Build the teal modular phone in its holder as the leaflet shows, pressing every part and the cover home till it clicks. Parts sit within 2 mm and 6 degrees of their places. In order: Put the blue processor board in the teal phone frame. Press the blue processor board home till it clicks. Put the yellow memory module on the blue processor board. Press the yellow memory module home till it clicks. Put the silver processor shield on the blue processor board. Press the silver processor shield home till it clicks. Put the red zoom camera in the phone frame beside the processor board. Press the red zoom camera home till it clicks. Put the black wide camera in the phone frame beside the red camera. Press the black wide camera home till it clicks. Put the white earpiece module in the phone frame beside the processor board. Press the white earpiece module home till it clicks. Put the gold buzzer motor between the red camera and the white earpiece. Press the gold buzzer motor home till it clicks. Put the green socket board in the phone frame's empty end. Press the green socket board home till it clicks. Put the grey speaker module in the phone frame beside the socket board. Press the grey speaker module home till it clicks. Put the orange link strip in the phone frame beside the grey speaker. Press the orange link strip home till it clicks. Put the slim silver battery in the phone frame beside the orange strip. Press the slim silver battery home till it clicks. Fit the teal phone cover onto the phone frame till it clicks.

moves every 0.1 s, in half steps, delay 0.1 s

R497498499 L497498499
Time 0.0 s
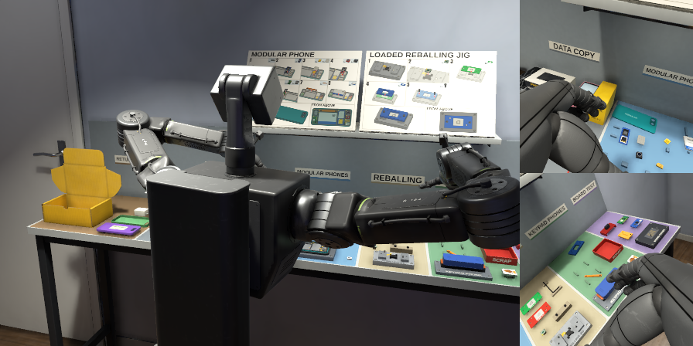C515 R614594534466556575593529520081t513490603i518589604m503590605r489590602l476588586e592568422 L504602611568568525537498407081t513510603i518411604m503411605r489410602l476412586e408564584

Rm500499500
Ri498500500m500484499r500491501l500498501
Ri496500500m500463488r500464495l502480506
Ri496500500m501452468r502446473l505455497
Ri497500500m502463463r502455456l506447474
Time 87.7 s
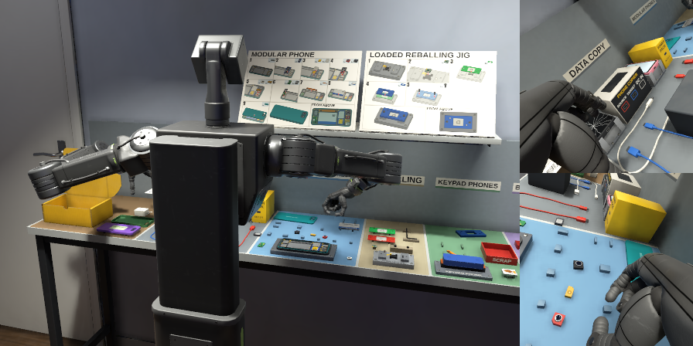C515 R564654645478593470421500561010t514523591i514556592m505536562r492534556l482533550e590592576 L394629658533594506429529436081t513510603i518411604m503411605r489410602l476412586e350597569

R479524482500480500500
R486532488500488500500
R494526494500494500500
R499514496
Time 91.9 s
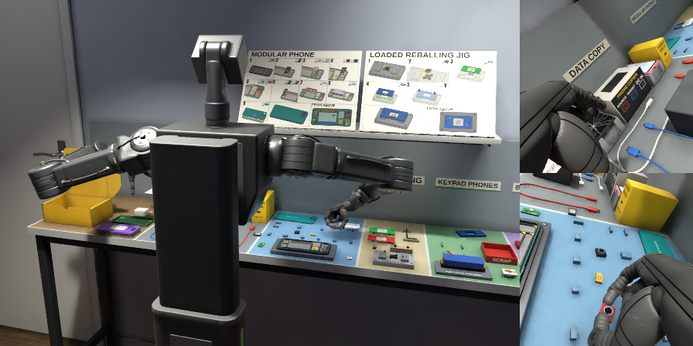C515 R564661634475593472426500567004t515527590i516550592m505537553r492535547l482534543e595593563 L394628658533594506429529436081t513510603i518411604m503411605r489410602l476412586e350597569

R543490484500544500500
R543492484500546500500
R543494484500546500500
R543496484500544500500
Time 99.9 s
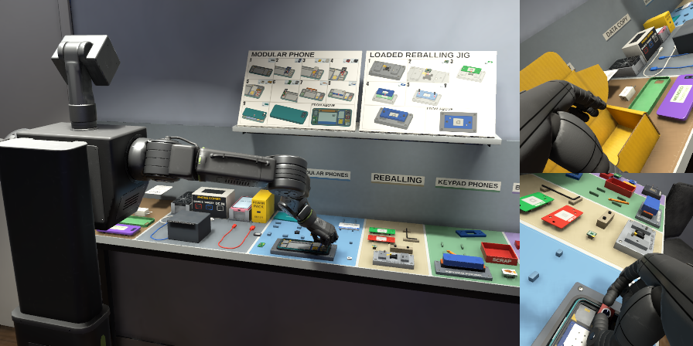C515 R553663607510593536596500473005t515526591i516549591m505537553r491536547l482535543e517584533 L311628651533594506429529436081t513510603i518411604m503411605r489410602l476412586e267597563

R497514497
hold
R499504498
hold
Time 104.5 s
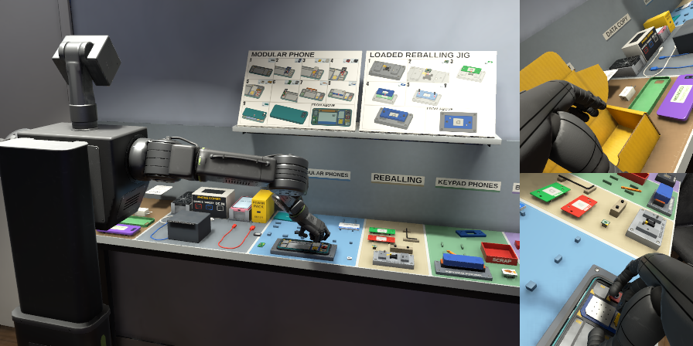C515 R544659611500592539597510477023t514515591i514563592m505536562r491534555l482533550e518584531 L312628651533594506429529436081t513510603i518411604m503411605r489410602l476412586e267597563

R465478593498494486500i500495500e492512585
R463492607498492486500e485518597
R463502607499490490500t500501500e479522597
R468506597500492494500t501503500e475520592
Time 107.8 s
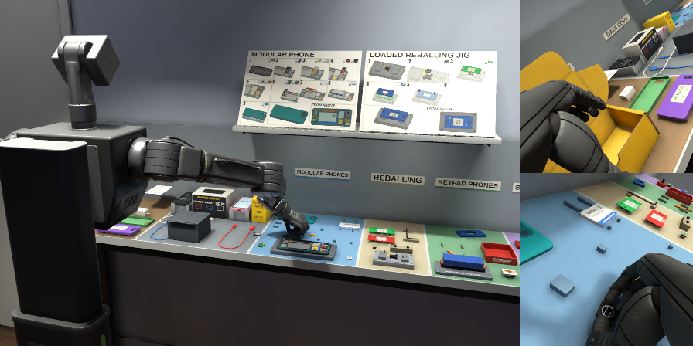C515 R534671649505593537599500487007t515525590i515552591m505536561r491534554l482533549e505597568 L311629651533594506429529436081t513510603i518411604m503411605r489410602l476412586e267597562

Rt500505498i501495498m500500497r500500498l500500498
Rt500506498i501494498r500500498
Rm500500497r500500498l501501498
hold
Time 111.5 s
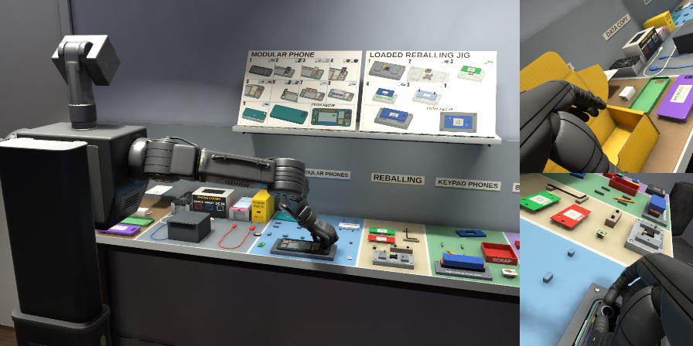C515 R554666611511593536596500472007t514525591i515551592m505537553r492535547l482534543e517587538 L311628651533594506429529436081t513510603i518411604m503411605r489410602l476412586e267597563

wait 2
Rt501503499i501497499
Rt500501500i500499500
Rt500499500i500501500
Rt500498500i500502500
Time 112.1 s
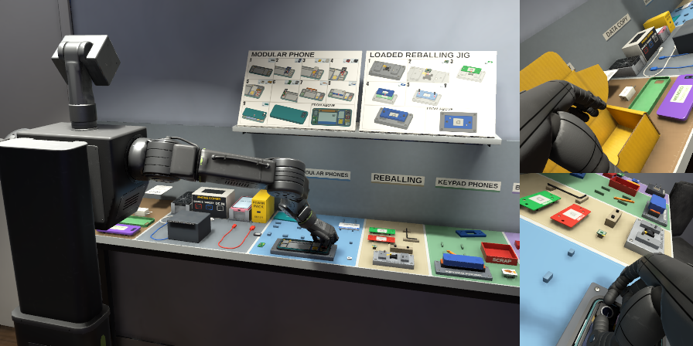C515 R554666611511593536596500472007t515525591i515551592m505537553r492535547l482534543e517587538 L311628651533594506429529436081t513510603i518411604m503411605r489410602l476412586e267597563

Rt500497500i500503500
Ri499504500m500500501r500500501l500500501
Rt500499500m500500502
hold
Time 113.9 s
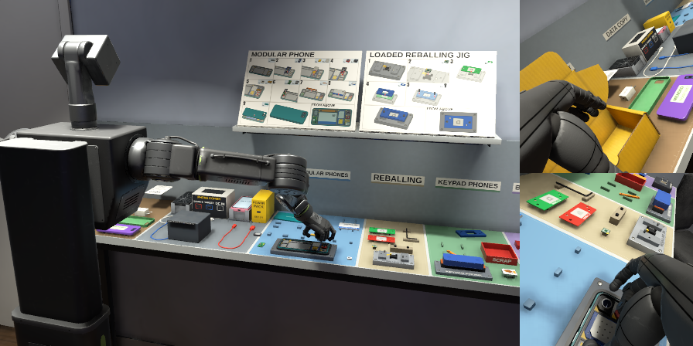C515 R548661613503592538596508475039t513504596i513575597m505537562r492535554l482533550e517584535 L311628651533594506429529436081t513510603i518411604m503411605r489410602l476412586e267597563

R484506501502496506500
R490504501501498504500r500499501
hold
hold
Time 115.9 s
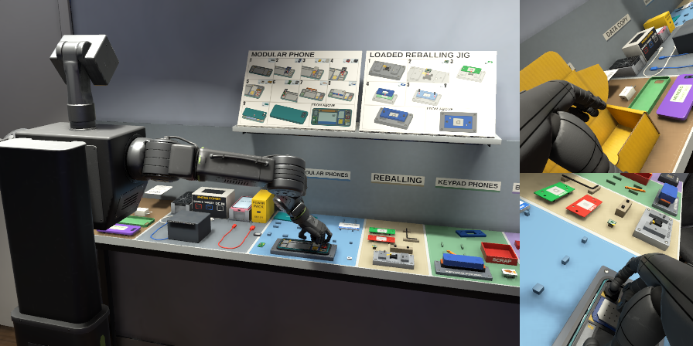C515 R546663613500592539597510476035t513507594i513572594m505537562r492534555l482533550e517585536 L311629651533594506429529436081t513510603i518411604m503411605r489410602l476412586e267597563

R531450467498498494500t501510498i501494499
R550462446498498488500t501508499i501494499
R566478432498496486500t500503500i500499499
R576494425498496488500t499497500i500497499m500500499r500500499
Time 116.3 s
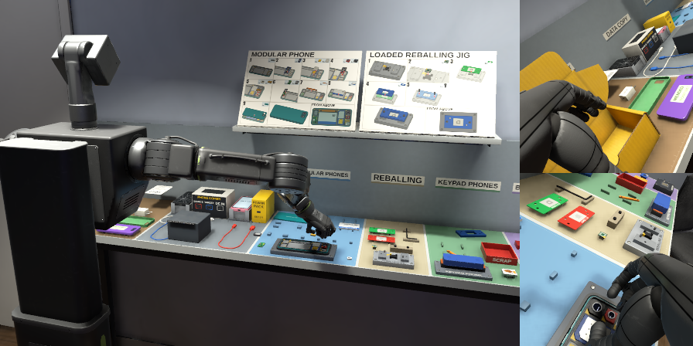C515 R551656609502592538597507477016t514520591i514560592m505537562r492534555l482533550e518582530 L311628651533594506429529436081t513510603i518411604m503411605r489410602l476412586e267597562

R578502424497494490500t499495500i500498500m500500501r500500501
R572508430498494494500t500502500i500497501
R561512440499494496500r500500501
R544520454i500499500
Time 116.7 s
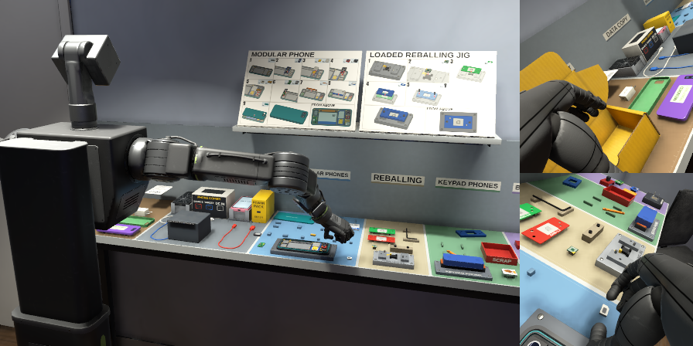C515 R564656596507593537598501480017t514518591i514557591m505536562r492534556l482533550e517580521 L311628651533594506429529436081t513510603i518411604m503411605r489410602l476412586e267597563

R530526469t500500499i500498499
R515522482t501502498i501496498m500500498r500500498l500500499
R506512492500500500500t500499500i500499500m499500500r500500499l500500501
Rt500502500i500498500m500500499l501500500
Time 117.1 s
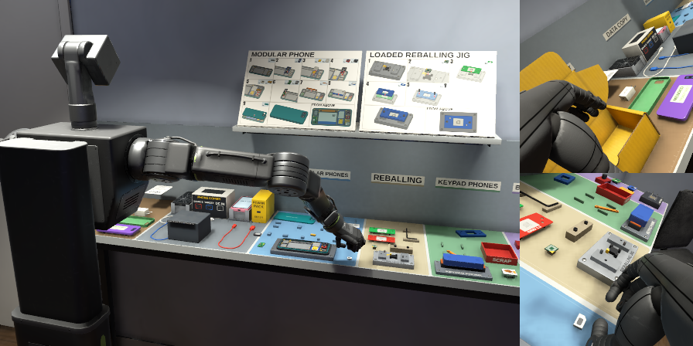C515 R571660590507593537598500482012t514522590i515555591m505536562r492534556l482533550e517580520 L311628651533594506429529436081t513510603i518411604m503411605r489410602l476412586e267597563

R499498498i499502501m500500501r500500501
Rt500501500
R501500502i500502500
R502512512i500501500
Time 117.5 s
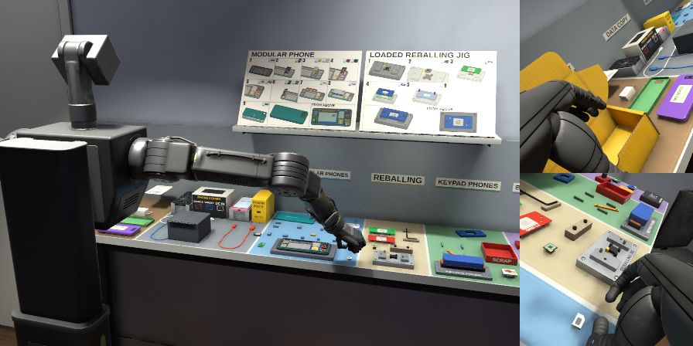C515 R571661589507593537598500482010t514523590i514555592m505536562r492534555l483533550e517580520 L311628651533594506429529436081t513510603i518411604m503411605r489410602l476412586e267597563

R503524522500498500500
R503536528
R504544526
R504542518
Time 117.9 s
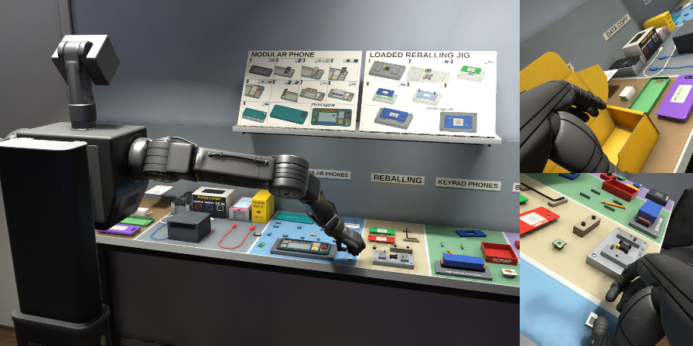C515 R572665593506593537599500483011t514523590i515556591m505536562r492534556l483533550e517583524 L311628651533594506429529436081t513510603i518411604m503411605r489410602l476412586e267597563

R501534508e499514530
R500518500
hold
R499500498
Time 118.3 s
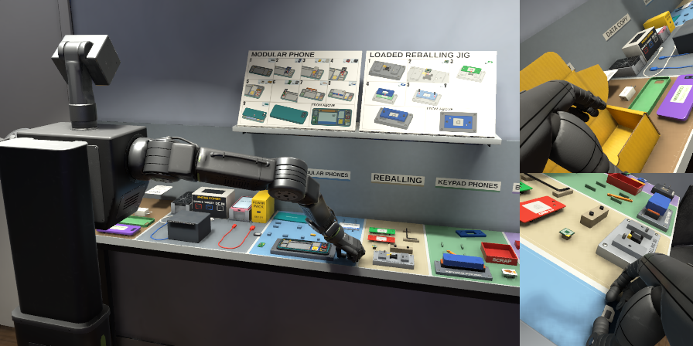C515 R572671595506593537599500483011t514523590i515556591m505536562r492534556l483533550e517586530 L311628651533594506429529436081t513510603i518411604m503411605r489410602l476412586e267597563

hold
hold
Rt500505500i500495500
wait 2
R501498497i501495500
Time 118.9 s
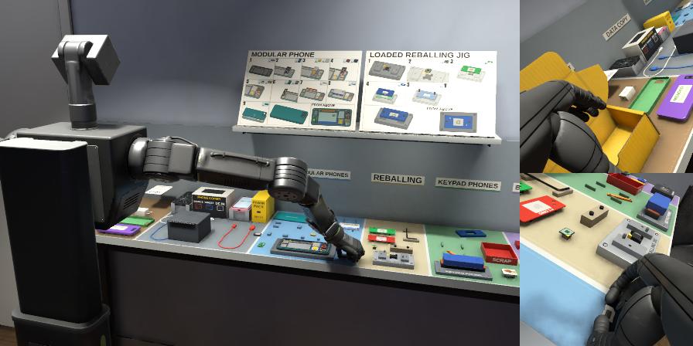C515 R572671595506593537599500483006t514526590i515553592m505536562r492534556l483533550e517586530 L311628651533594506429529436081t513510603i518411604m503411605r489410602l476412586e267597563

Rt500497500i500499500
Rt501500499i501497498m500500498r500500498l500500499
Rm500500497l500500498
Rt501503499i501497499r500500497
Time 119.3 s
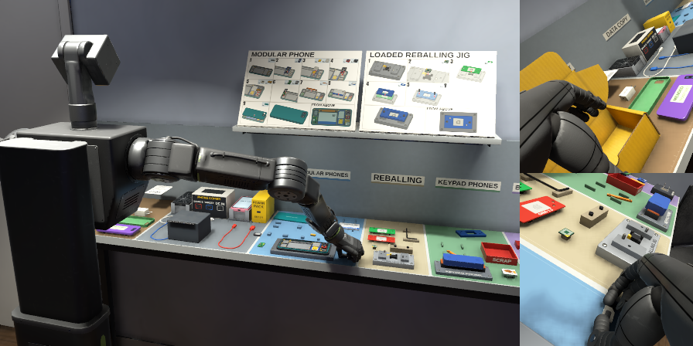C515 R572671595506593537599500483005t514526590i515550592m505536562r492534555l483533549e517586530 L311628651533594506429529436081t513510603i518411604m503411605r489410602l476412586e267597563

Rm500500497l500500498
Ri500498500m500500497r500500498l500500498
Rt500502499r500500498
Ri500498499l500501499
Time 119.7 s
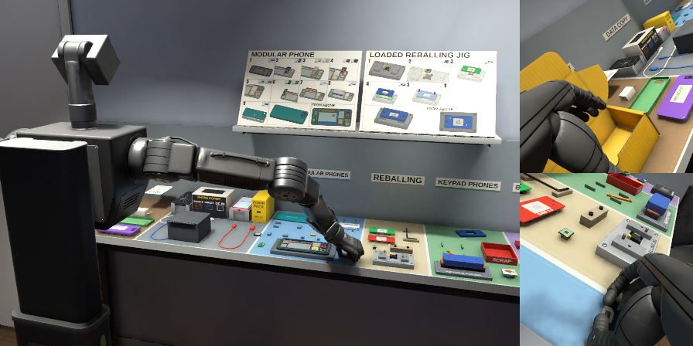C515 R572671595506593537599500483005t515526590i516550591m505537558r492534552l482533547e517586530 L311628651533594506429529436081t513510603i518411604m503411605r489410602l476412586e267597563

R497494499r499501499
R497484499
R499472498
R499460498
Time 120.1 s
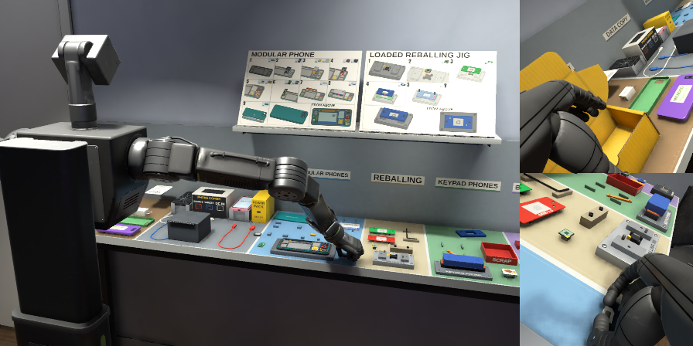C515 R572670595506593537599500483005t515526590i516550591m505536557r491534551l482534546e517585530 L311628651533594506429529436081t513510603i518411604m503411605r489410602l476412586e267597563

R499448498
R499436498
R500432500
R499434498
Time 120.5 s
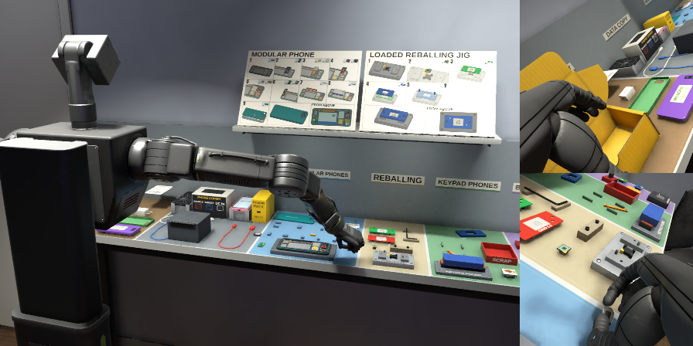C515 R572662595506593537599500483005t515526590i516550591m505536557r491534551l482534546e517582525 L311628651533594506429529436081t513510603i518411604m503411605r489410602l476412586e267597563

R499448498
hold
hold
hold
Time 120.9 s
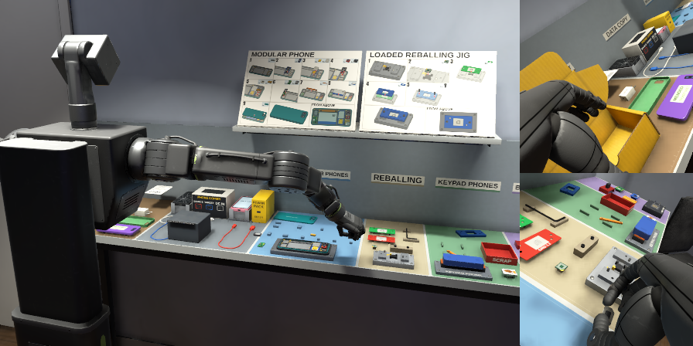C515 R572652595506593537599500483005t515526590i516550591m505536557r491534551l482534546e517579521 L311628651533594506429529436081t513510603i518411604m503411605r489410602l476412586e267597563

hold
R499498498 B500498500
B501492500
B502484500
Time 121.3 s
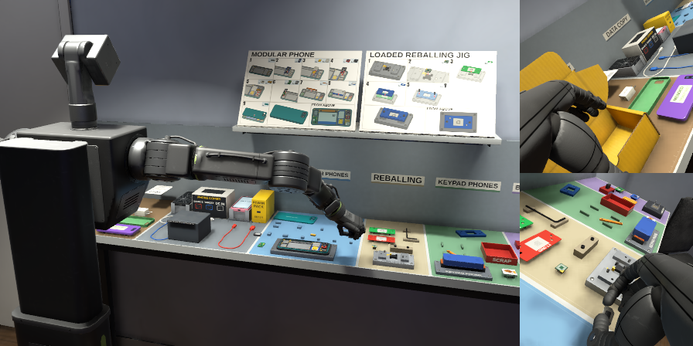C515 R573652595506593537599500483005t515526590i516550591m505536557r491534551l482534546e518579521 L312629651533594506429529436081t513510603i518411604m503411605r489410602l476412586e267597563

B503475500
B504467501
B504459501
B505453501
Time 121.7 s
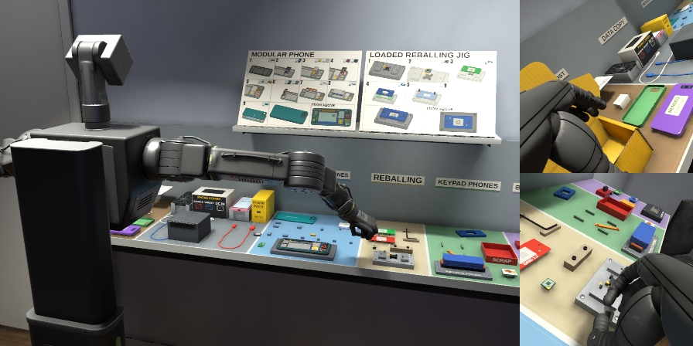C515 R584652594506593537599500483005t515526590i516550591m505536557r491534551l482534546e527579520 L323629649533594506429529436081t513510603i518411604m503411605r489410602l476412586e277597561

B506447500
B507442500
B507438501
B507435501
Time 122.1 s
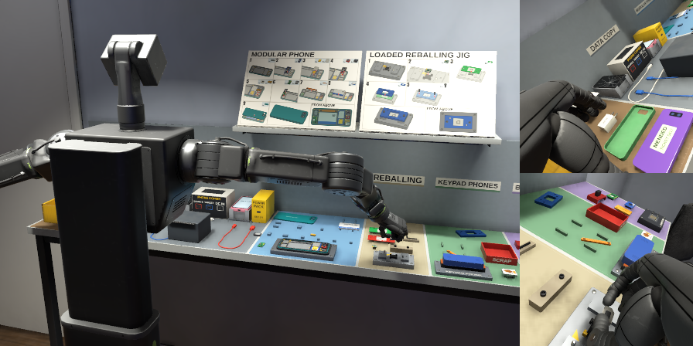C515 R604652590506593537599500483005t515526590i516550591m505536557r491534551l482534546e550579516 L343629645533594506429529436081t513510603i518411604m503411605r489410602l476412586e299597557

B507433501
B507432501
B508433501
B508434500
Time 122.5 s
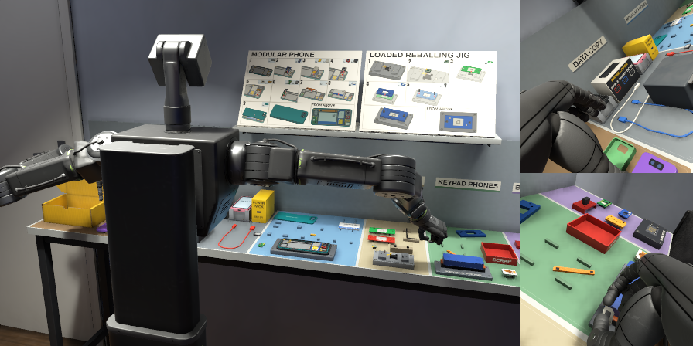C515 R637652585506593537599500483005t515526590i516550591m505536557r491534551l482534546e578579512 L375628639533594506429529435081t513510603i518411604m503411605r489410602l476412586e327597552

B507437500
B506440501
B506445501
B506451501
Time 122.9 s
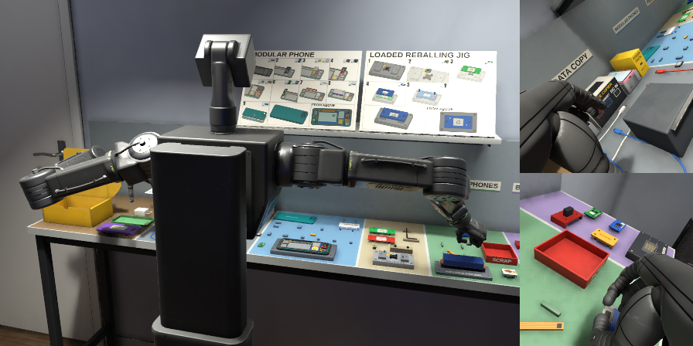C515 R663653582506593537599500484005t515526590i516550591m505536557r491534551l482534546e606579508 L402628635533594506429529435081t513510603i518411604m503411605r489410602l476412586e355597547

B505457501
B504464500
B503472500
B502480500
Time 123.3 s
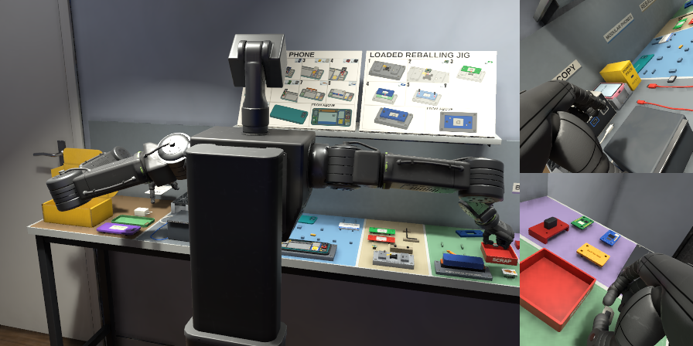C515 R681653579506593537599500484005t515526590i516550591m505536557r491534551l482534546e625579505 L420628632533594506429529435081t513510603i518411604m503411605r489410602l476412586e374597544

B501488500
hold
hold
hold
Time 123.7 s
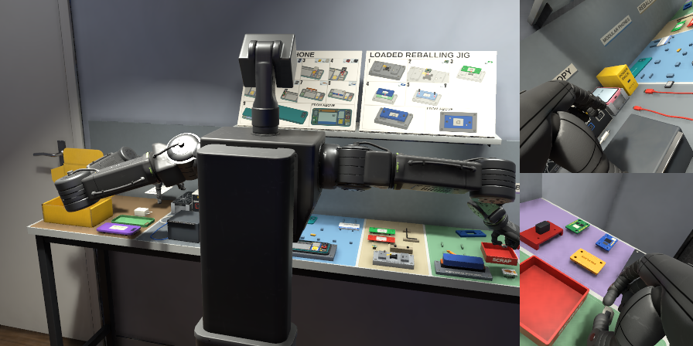C515 R685652578506593537599500484005t515526590i516550591m505536557r491534551l482534546e630579504 L424628631533594506429529435081t513510603i518411604m503411605r489410602l476412586e379597543

hold
hold
R493500498500494500500
R481500500500488500500
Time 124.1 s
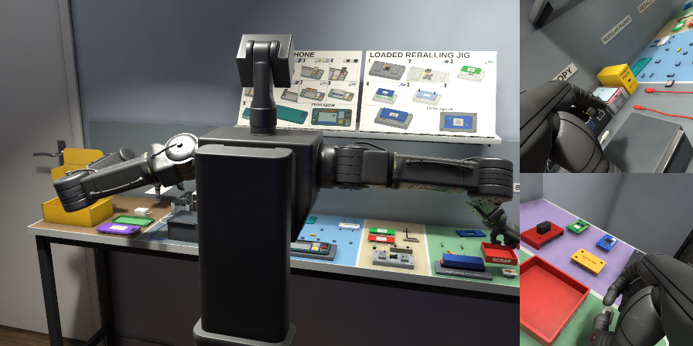C515 R685652578506593537599500484005t515526590i516550591m505536557r491534551l482534546e630579504 L423628631533594506430529435081t513510603i518411604m503411605r489410602l476412586e379597543

R469498502500482500500
R461498504500476500500
R453498505500468500500
R446498507500464500500
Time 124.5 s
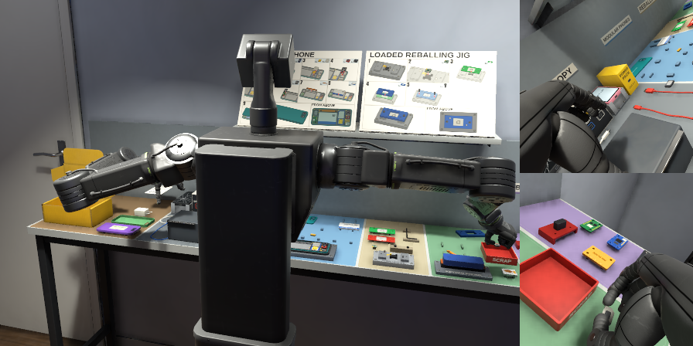C515 R679652579502593537600500496005t515526590i516550591m505536557r491534551l482534546e630578501 L423628631533594506430529435081t513510603i518411604m503411605r489410602l476412586e379597543

R439498507500460500500
R435500508500456500500t499503500i500497499
R433500507501454502500t499503499i500496498
R433500507503454501500t500504499m500501499r500501499l500500499
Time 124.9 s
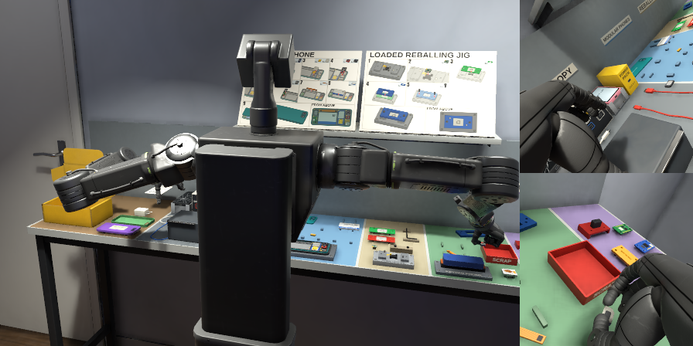C515 R668652581493593536598500521005t514526591i515550591m505536557r491534551l482534546e629577497 L423628631533594506430529435081t513510603i518411604m503411605r489410602l476412586e379597543

R433498507503456501500t500505498i501495498m500501498r500501498
R433498507500456500500l500500498
R432498510500454500500t501506497i501494497m500500498r500501498
R432500510500454500500m500500498r500501498l500501498
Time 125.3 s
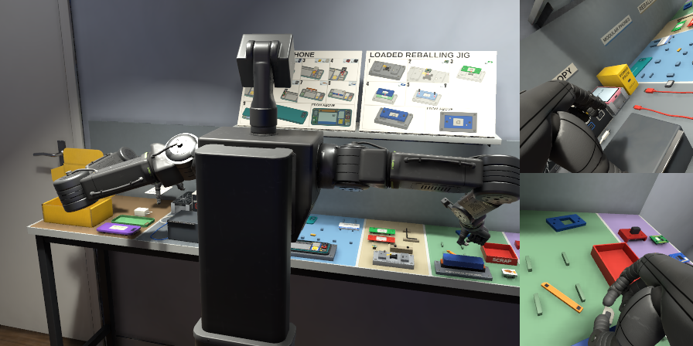C515 R657652582484593534590500544005t514526591i515549592m505537555r491535549l482534545e628575493 L423628631533594506430529435081t513510603i518411604m503411605r489410602l476412586e379597543

R432500510501454502500t501507497i501493497
R434500509501456502500
R432500510501456502500
R432500510500456500500
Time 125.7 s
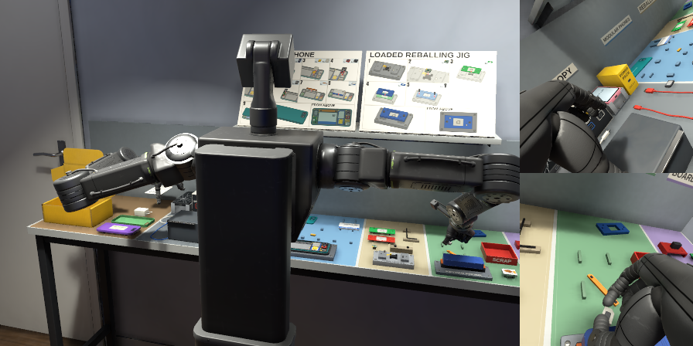C515 R643653584474593527572500570005t514526591i515549592m505537554r491536548l481535543e628574492 L423628631533594506430529435081t513510603i518411604m503411605r489410602l476412586e379597543

R432500510500454500500t500506498i501494497m500500499r500500499
R432498510502454499500i501495497
R432500510503454501500t500505498m500500501r500500501
R430500510501454502500i501496498l501499501
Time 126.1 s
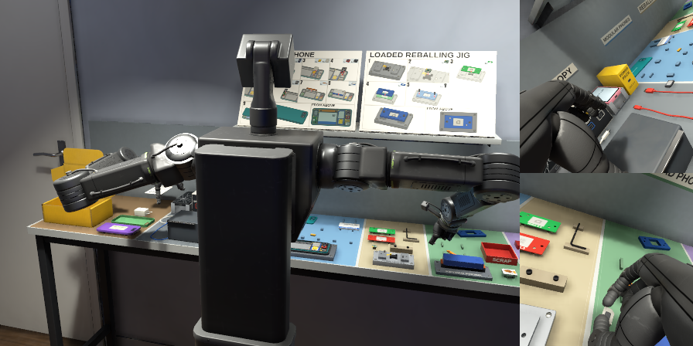C515 R631653586468593519550500587005t514526591i515549592m505537553r491536547l481535543e628574493 L423628631533594506430529435081t513510603i518411604m503411605r489410602l476412586e379597543

R430500510500454500500t501504498i501497498m500500502r500499502l501499502
R432498510500454500500m500500502
R432500510500454500500r500499502
R432500510500454500500m500500502l500500501
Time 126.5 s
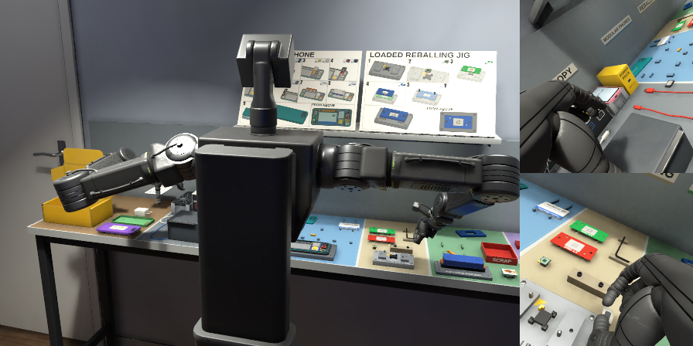C515 R619653588464593509524500597005t514526591i516549592m505537555r492535549l482534545e629576496 L423628631533594506430529435081t513510603i518411604m503411605r489410602l476412586e379597543

R432500510500454500500
R432500510500454500500
R432500510501456502500
R432500510501456502500
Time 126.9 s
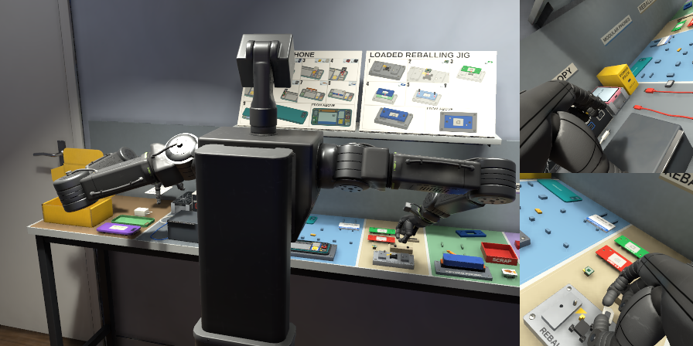C515 R607653589463593498496500600005t514526591i516549592m505537557r492535550l482534545e630578500 L423628631533594506430529435081t513510603i518411604m503411605r489410602l476412586e379597543

R432500510500456500500
R434500509500454500500e503516543
R434500509500454500500
R434500509500454500500
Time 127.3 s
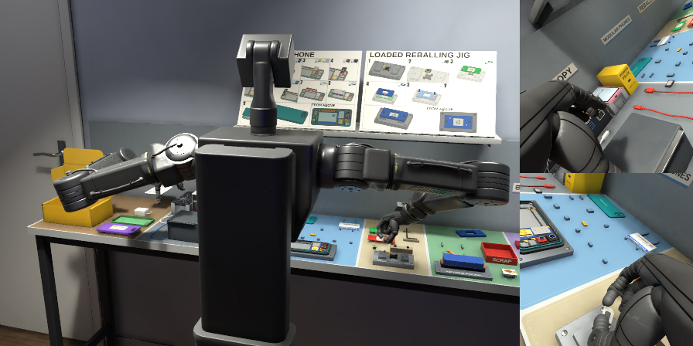C515 R595653591465593488469500595005t514526591i516549592m505537557r492535550l482534545e630582507 L423628631533594506430529435081t513510603i518411604m503411605r489410602l476412586e379597543

R434502509500456500500
R434500509500456500500
R434500509500456500500
R432500510500456500500
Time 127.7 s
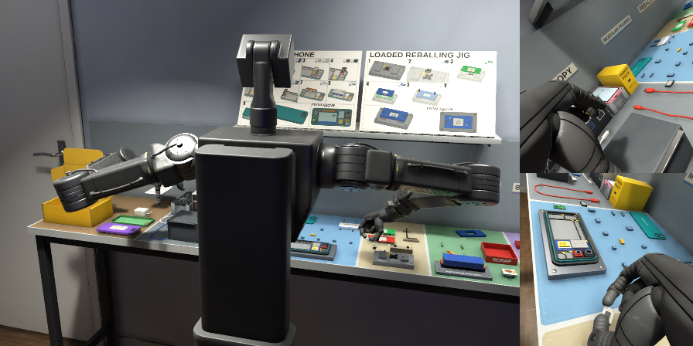C515 R583654593469593479444500583005t514526591i516549592m505537557r492535550l482534545e630586517 L423628631533594506430529435081t513510603i518411604m503411605r489410602l476412586e379597543

R432502510501456502500
R432502510501454502500
R431504508500454500500e481518571
R431504508500456500500e476516575
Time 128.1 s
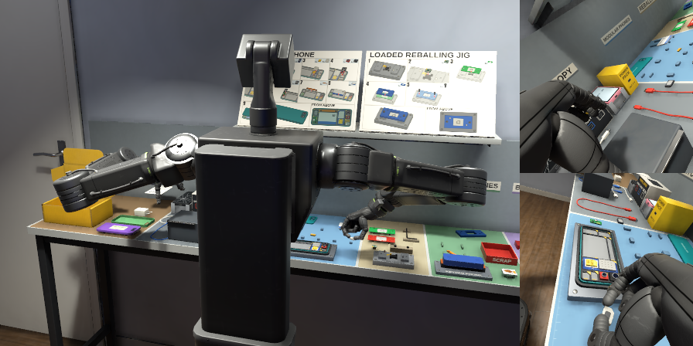C515 R571654594476593471423500564005t514526591i516549592m505537557r492535550l482534545e628590528 L423628631533594506430529435081t513510603i518411604m503411605r489410602l476412586e379597543

R431506508500456500500
R432510510500458500500
R435516508500462500500
R441520507500466500500
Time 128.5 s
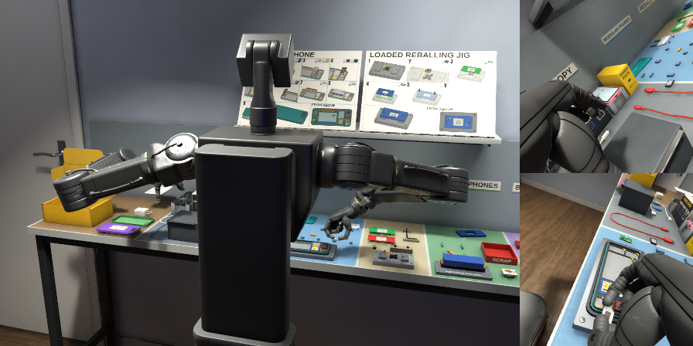C515 R560655596484593466410500543005t514526591i516549592m505537557r492535550l482534545e623594541 L423629631533594506430529435081t513510603i518411604m503411605r489410602l476412586e379597543

R453530505502476499500t501505498i500496498
R465536503502486499500m500500499r500500499
R481528500
Rt500504499i500497499
